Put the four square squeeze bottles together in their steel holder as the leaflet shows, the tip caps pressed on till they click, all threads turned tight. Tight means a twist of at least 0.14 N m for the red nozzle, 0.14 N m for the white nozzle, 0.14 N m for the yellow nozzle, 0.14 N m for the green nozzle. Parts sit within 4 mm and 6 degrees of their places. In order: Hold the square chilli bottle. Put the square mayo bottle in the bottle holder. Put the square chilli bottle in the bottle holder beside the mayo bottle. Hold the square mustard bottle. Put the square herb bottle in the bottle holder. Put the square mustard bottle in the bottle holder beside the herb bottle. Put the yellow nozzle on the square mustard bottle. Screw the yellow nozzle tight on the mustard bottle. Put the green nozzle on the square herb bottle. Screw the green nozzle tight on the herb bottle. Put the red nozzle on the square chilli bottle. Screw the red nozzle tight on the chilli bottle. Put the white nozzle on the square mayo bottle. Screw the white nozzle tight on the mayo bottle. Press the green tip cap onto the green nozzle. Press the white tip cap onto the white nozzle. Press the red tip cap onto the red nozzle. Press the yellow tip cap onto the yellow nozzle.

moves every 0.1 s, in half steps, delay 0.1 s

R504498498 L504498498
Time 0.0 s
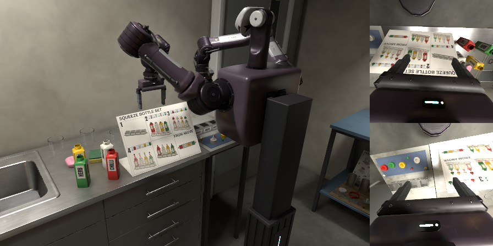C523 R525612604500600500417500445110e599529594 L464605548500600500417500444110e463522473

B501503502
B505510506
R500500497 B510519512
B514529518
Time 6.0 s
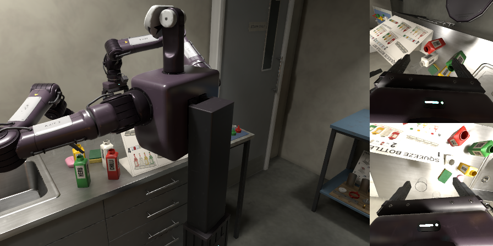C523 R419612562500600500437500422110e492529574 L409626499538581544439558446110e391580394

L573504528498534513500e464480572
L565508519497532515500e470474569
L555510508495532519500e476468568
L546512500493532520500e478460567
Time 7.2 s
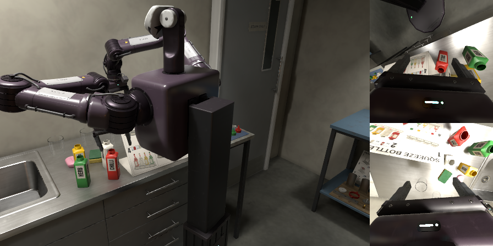C523 R419612562500600500437500422110e492529574 L430636499514599507402515491110e382553433

L488506482493510516500e511464524
L486506483494508515500e511470519
L488504486495506512500e510478518
L491502489496504509500e508482514
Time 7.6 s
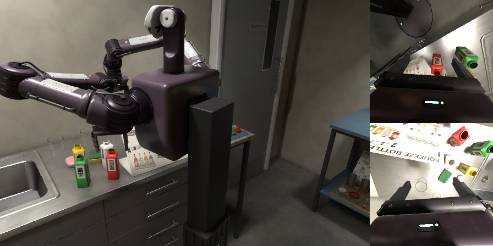C523 R419612562500600500437500422110e492529574 L427637496505600502400505497110e383547436

L493500492497502506500e506488511
L497500495497502504500e504492507
L500500496e503498505
hold
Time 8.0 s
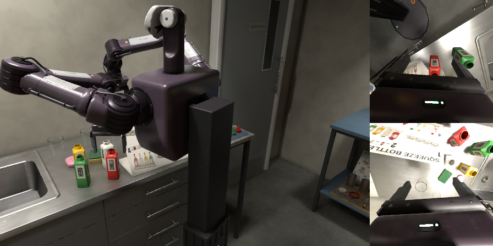C523 R419612562500600500437500422110e492529574 L425638494501600500400501499110e385544438

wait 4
L506498499
hold
L504498498
hold
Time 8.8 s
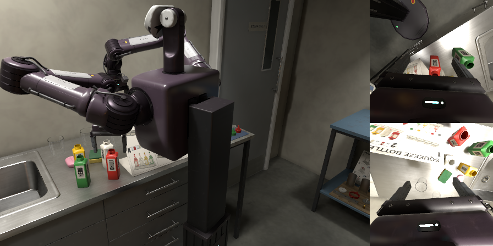C523 R419612562500600500437500422110e492529574 L425637494501600500400501498110e385544438

hold
R521498505e514492501 L498500517501500502460
R545498512e539482508 L493502541501500502460e509486536
R582494524e570486523 L488502566498498501460e517476555
R610494533e595498536 L484504582e518486566
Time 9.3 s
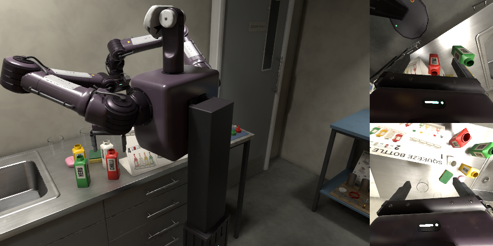C523 R423612563500600500437500422110e497527575 L424638498500600500400500499110e385543441

R623494537e610508538 L484508579501500502463
R622494535e612514529 L487512564
R609492529e604516518 L489518543
R592492522e591506503 L493522524
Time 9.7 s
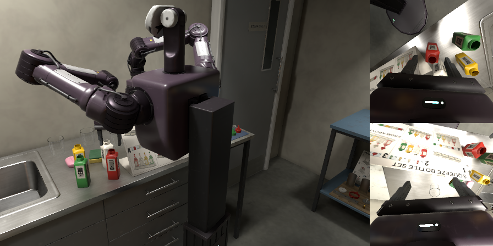C523 R451611572499600500437499422110e527529583 L420640516500600500400500498066e389542456

R565494514e561500494 L495520507
R538496507e533502498 L497514499
R517498502e512502500 L498510496
L499506498
